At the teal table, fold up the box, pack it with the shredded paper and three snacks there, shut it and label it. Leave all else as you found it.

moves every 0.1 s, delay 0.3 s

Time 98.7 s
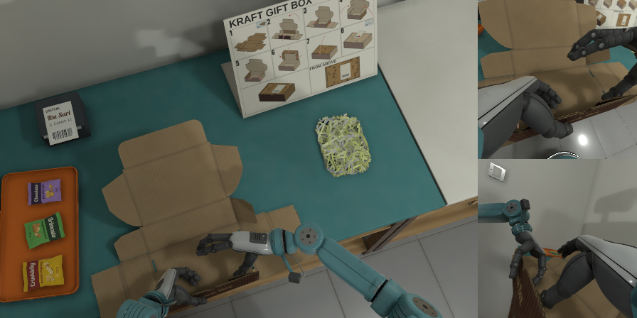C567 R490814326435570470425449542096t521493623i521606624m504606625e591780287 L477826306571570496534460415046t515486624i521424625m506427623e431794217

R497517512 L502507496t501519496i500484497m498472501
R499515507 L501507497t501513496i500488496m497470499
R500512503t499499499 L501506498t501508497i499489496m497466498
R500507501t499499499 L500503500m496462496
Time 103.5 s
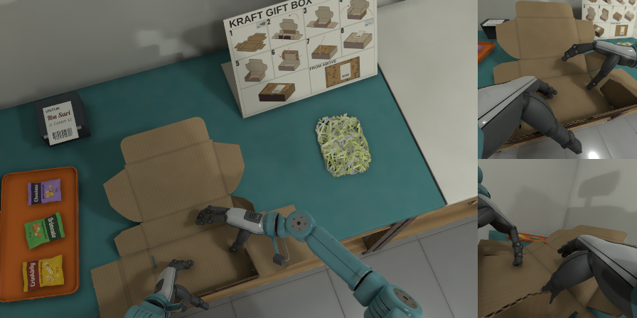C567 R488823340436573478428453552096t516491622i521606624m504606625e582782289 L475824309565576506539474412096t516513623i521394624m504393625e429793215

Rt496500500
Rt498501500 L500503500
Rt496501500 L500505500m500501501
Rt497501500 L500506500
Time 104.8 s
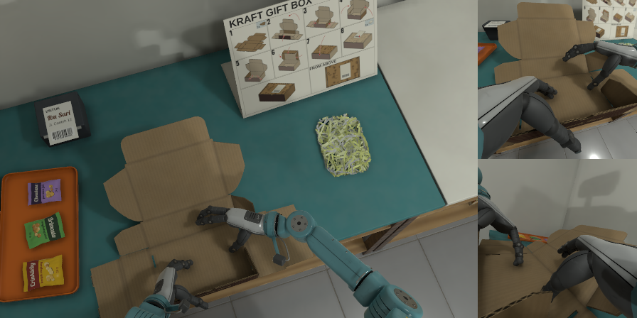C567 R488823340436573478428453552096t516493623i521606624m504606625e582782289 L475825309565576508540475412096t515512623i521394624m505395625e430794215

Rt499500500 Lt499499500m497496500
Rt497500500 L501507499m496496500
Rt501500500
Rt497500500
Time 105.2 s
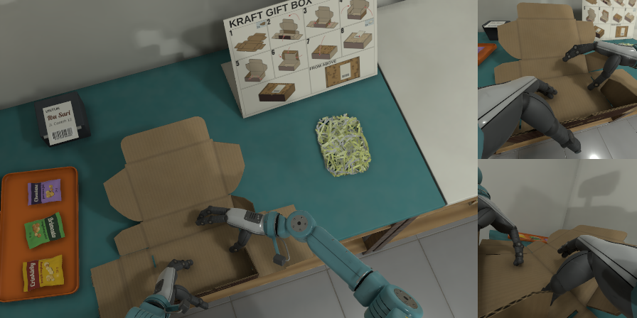C567 R488823339436573478428453552096t516492622i521606624m504606625e582782289 L475825309565576508540475412096t515511623i521394624m505395625e429794215

Rt498500500 Lm496495500
Rt496500500
Rt498500500 L501508499
Rt496500500 Lm496494500
Rt497500500 Lt500499500
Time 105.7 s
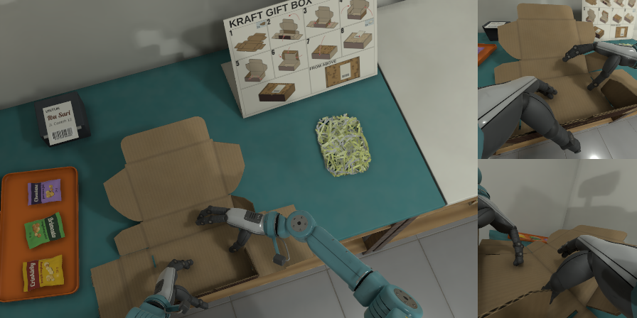C567 R488823339436573478428453552096t516493623i521606624m504606625e582782289 L475825309565576508540476411096t515512623i521394624m505395625e430794215

Rt499500499
Rt497500499 Lt501500500m495493499
hold
Rt501500500 Lm495492499
Rt498500500 Lt500499500
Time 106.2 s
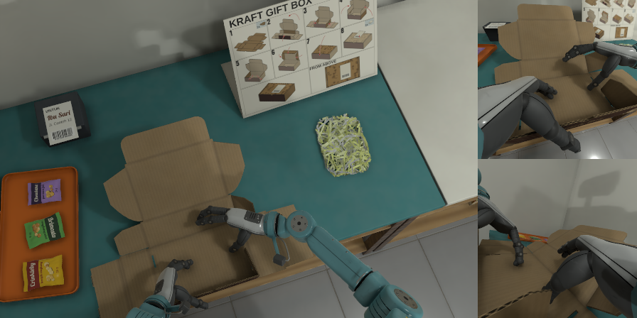C567 R488823339436573478428453552096t516493622i521606624m504606625e582782289 L475825309564576509540477411096t515512623i521394624m504395625e430794215

Lt500498500m495492499
Rt497500500 Lt500497500m495491499
Rt497500500 Lt500497500
Rt499500500 Lt500496501
Rt497500500 Lm495491499
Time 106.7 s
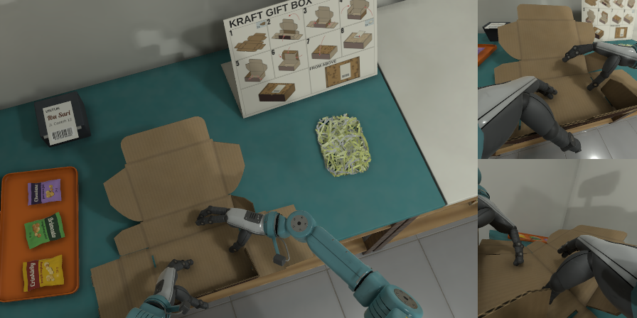C567 R488823339436573478428453552096t516493622i521606624m504606625e582782289 L475825309564576509540477411096t516511623i521394624m504395625e430794215

Lm495490499
Rt501499500
hold
Rt498499499 Lt501498500
Rt496499499 L500508499m495490498
Lm495489498
Rt498500500
Rt499500500
Rt498500500 L500508500
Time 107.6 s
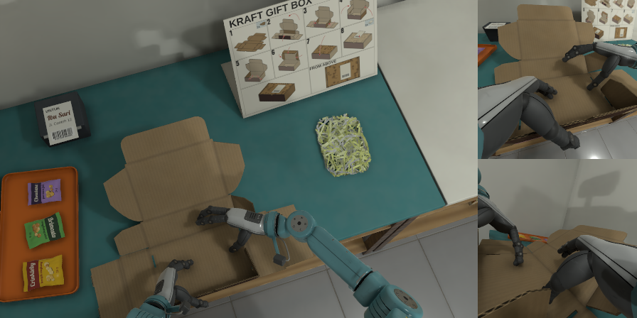C567 R488823339436573478428453552096t516493622i521606624m504606625e582782289 L475824309565576509540477411096t516507623i521394624m504394626e430794214

R500498501500501501500t501500500
R504479503500504502500e517493502
R510458506500508505500t499498500e532487502
R523450505498511511500t503495500 Lm495489498
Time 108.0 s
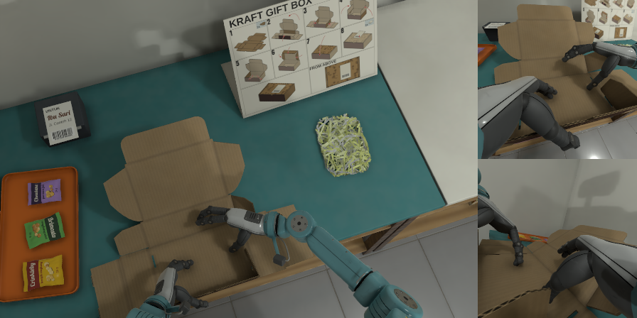C567 R488823339436573478429453552096t515493623i521606624m504606625e582782289 L475824309565576509540476411096t516507623i521394624m504394625e430794214

R536456502497512515500t499496500 L500507499
R548472497496512515500t501497500
R555488492496512513500t499499500
R558501487495512511500t498499500
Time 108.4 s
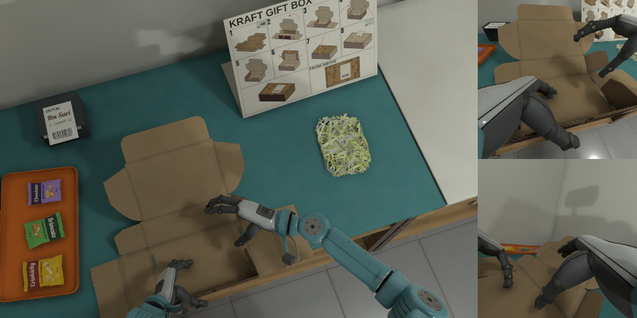C567 R499802341422561488447445564096t516489623i521606624m504606625e598779285 L475824309565576509539476411096t516507623i521394624m504392625e430794214

R557510485495512509500
R553520482495511507500t499500500 Lm496493498
R548528480494510505500e505504453 Lm496494499
R542535479494509503500t501500500 Lt500499501m496496499
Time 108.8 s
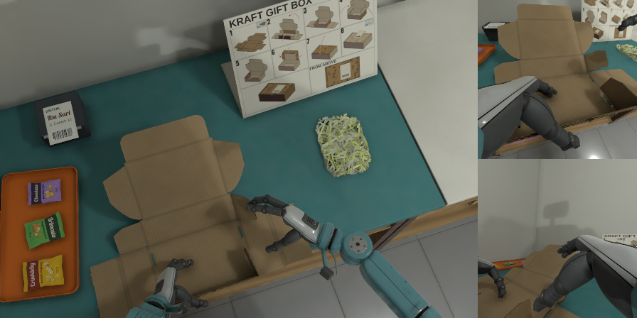C567 R523803336413549499468443576096t514488623i521606624m504606625e609782263 L475824309565576508539476411096t516507623i521394624m504390625e429794215

R536535481495508502500
R521523488496505501500 L500508499m495498500
Lm495499500
Lm495500500
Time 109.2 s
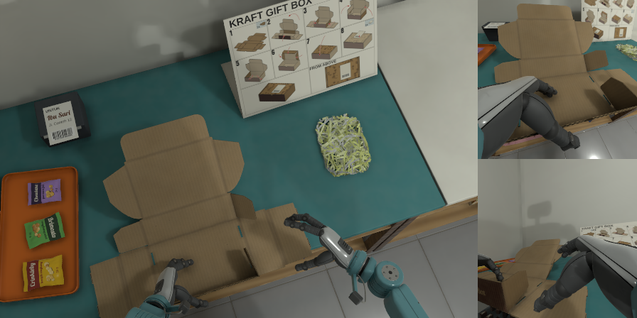C567 R539814329411545506479448583096t515488623i521606624m504606625e609784245 L475824309565576508539476411096t516508623i521394624m505389624e429794215

Lt499499500m495501501
Lm495501501
Lm495502501
Lm495502501
Lm495503501
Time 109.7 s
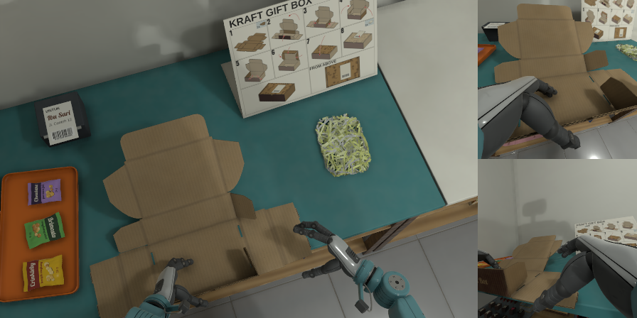C567 R540816328411545506480449584096t515488623i521606624m504606625e609784243 L475824309564576509540477411096t516508623i521394624m505391625e429793215

Lm495504501
hold
L501508497t500499500m495505502
Lm495505502
Lm495506502
hold
L502509497m495507501
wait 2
Lm494507502
hold
Lm494507502
Lm495508502
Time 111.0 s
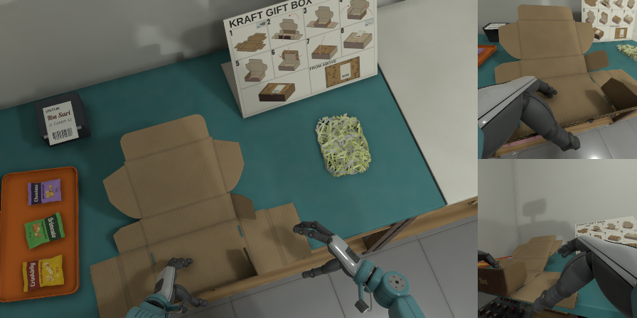C567 R540816328411545506480449584096t515488623i521606624m504606625e609784243 L475825310564576509540477411096t516509623i521394624m504392625e430794215

R501503501
R505520507500499500500
R510538515
R508538521
R503527524 L502508496
R499511524e491502529
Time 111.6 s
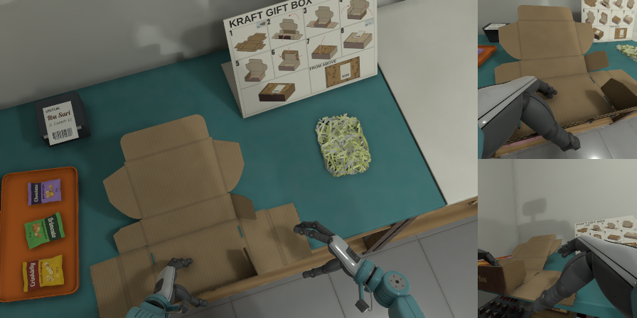C567 R542822330411545506479449584096t516488623i521606624m504606625e604787247 L475824310564576509540477411096t516509623i521394624m504393625e430794215

R496498522
R497487515498501499500
R498480506 Lt499498501
R498475502498501500500 L501508496
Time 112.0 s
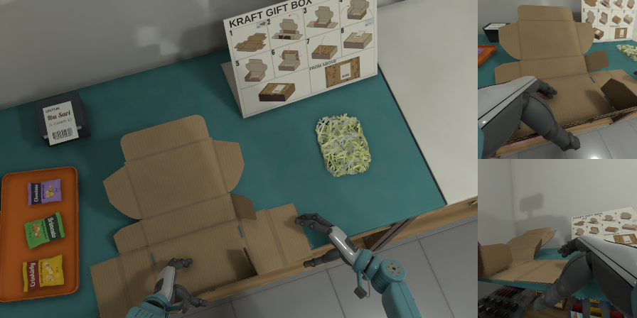C567 R542830341411545505479449583096t515488623i521606624m504606625e599789259 L475824310564576509540477411096t516509623i521394624m504394625e430793215

R497473502 Lm496507501
R494472503498501500500
R492473503 Lt499498500
R494482502
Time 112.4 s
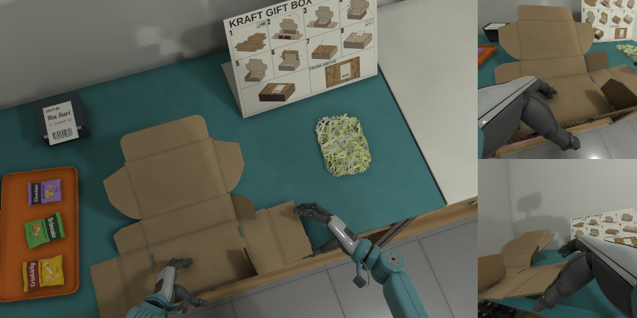C567 R541822343411545505480451585096t515488623i521606624m504606625e604786257 L475824309564576509540477411096t516509623i521394624m504393626e429793215

R497494501499500501500
hold
Rt501501500 Lm496505501
hold
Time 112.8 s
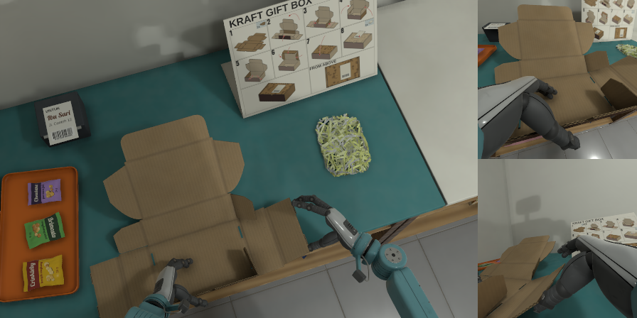C567 R539813343411546505481453586096t515487623i521606624m504606625e608784257 L475824310565576509539477411096t515508623i521394624m504395625e429793215

hold
Rt501502500 Lt500498501
Lm496504501
Rt502503500 Lt501495502
Rt502504501 Lt505482501
Rt502504501 Lt504482501
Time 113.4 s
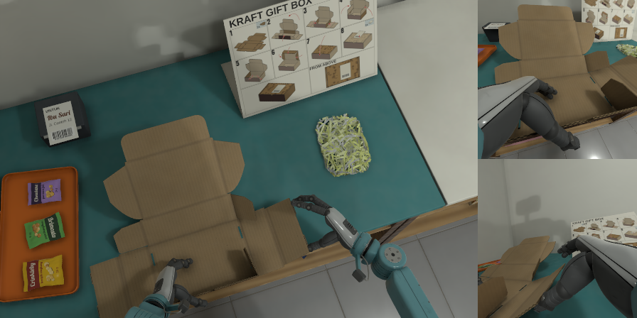C567 R539813344411545505481453586096t515489622i521606624m504606625e608784257 L475824309565576509539477411096t516508623i521394624m504395625e429793215

Lt502488500
Lt499498500m496503501
Lt499500500m496502501
Lm496500501
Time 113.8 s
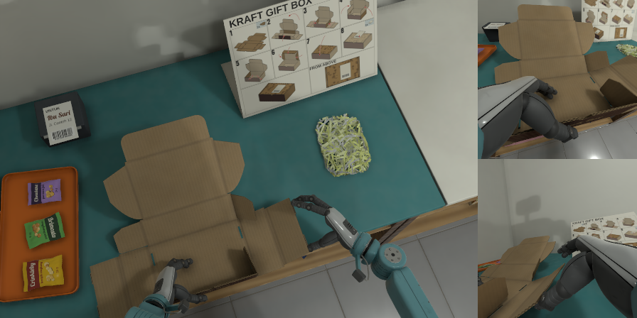C567 R539813344411545505481453586096t515492623i521606624m504606625e608784257 L475825309565576509539477411085t519494624i521394624m504395625e429793215

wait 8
Rt502501500
hold
hold
hold
Rt502501501
hold
hold
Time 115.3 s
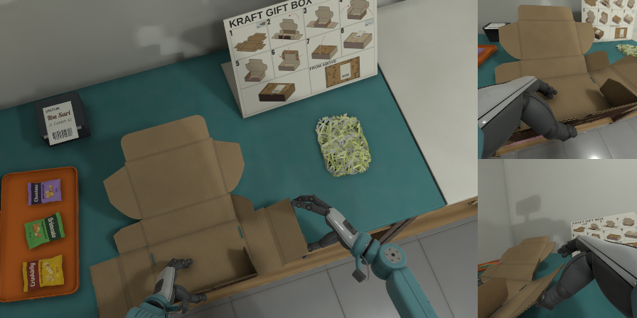C567 R539813344411545505481453586096t516492623i521606624m504606625e608784257 L475824309564576509540477411085t519494624i521394624m504394625e429793215

Rt501501500
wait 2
Re491506495
Re482513491
Re476515490
Re473515491
Re470514493
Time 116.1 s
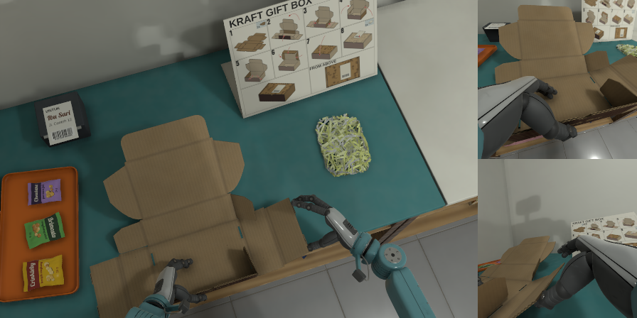C567 R539813343411545505481453586096t516492623i521606624m504606625e604786255 L475824309564576509540477411085t519494624i521394624m504394625e429793215

Re468514494
Re467512497
Rt500501500e476508499
hold
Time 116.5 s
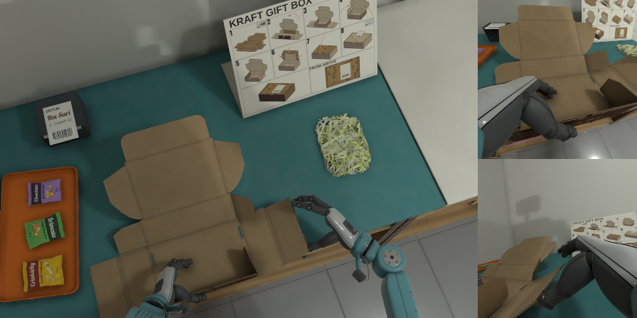C567 R539813343411545505481453586096t516492623i521606624m504606625e592793252 L475824309564576509540477411085t519494624i521394624m504394625e429793215

hold
hold
hold
hold
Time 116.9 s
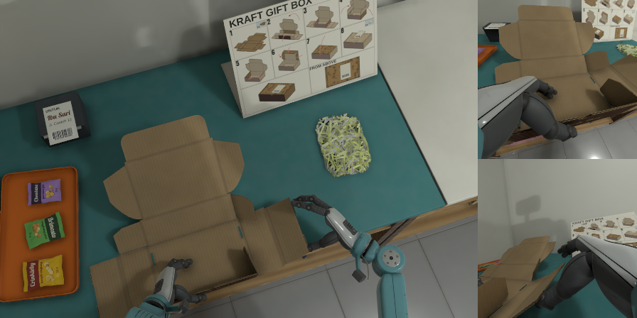C567 R539813343411545505481453586096t515492623i521606624m504606625e585795252 L475824309564576509540477411085t519494624i521394624m504394625e429794215

R490486498499500500500t501501501
R480473497496499500500
R474476508491498500500
R471488523487498500500
R471500533482497498500t502502500
R471510534478495496500
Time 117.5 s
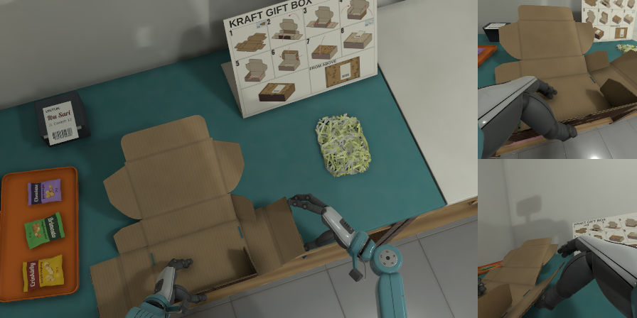C567 R534806343411546502480457588096t515491623i521606624m504606625e587794252 L475824309564576509540477411085t519494624i521394624m504394625e429794215

R474518531476493494500t502501500
R476524527475491493500
R476525523476490492500
R476524519478490492500
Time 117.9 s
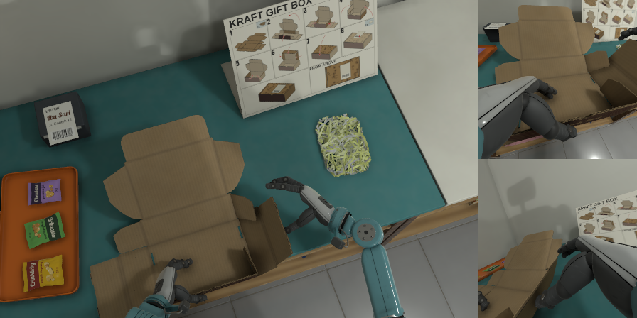C567 R521807355413547483472484595096t516492623i521606624m504606625e585790274 L475824309564576509540477411085t519494624i521394624m504394625e429794215

R474518510485490495500
R470512501492489498500
R470507494497490500500
R472503490500491501500
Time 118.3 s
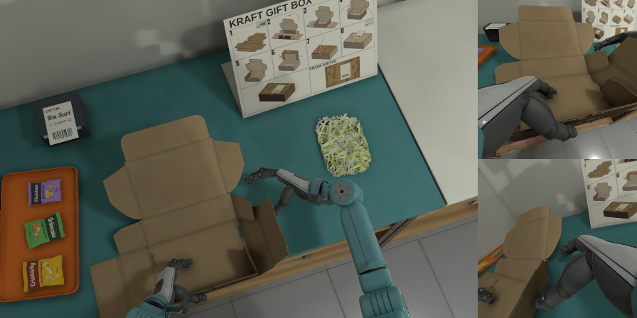C567 R511817362424545454458519589096t516491623i521606624m504606625e573778296 L475824309564576509540477411085t519494624i521394624m504394625e429794215

R482494488502494502500
R494484488502498503500
R502479487502501504500
R503478487502501504500i501500500
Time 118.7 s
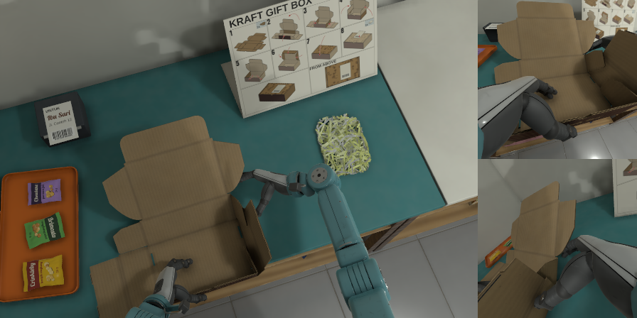C567 R500818359431542441445522580096t516492623i521606624m504606625e564774301 L475824309564576509540477411085t519494624i521394624m504394625e429794215

R503481486501500504500
R504484485500500503500i501499500
R505488484499500502500
R505491483498501502500i500498500
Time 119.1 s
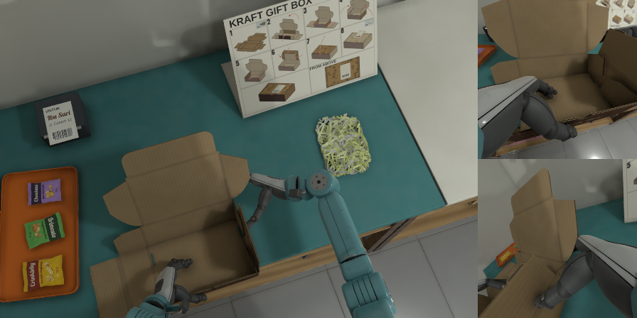C567 R500810353429540442443516581096t516492623i521606624m504606625e571781293 L475824309564576509540477411085t519494624i521394624m504394625e429794215

R504494485498505501500i500496501
R502496487498509500500i500493502
R499501490498514499500i500493502
R496507494498518497500i500492502
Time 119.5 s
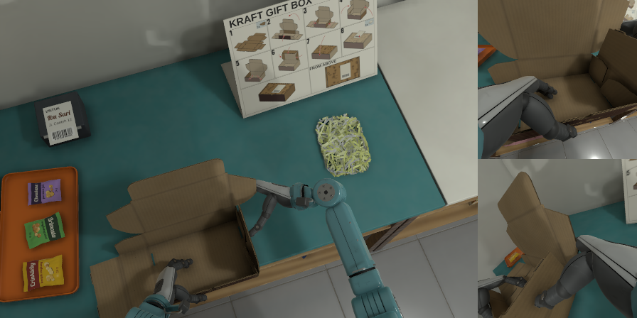C567 R502805346427537443444516581096t516493623i521606623m504606625e577786285 L475824309564576509540477411085t519494624i521394624m504395626e429794215

R495512496499520496500i500493502
R496516496500519496500t500501500i500493502
R500518496499521496500t498502500i499493502
R505518496497525494500
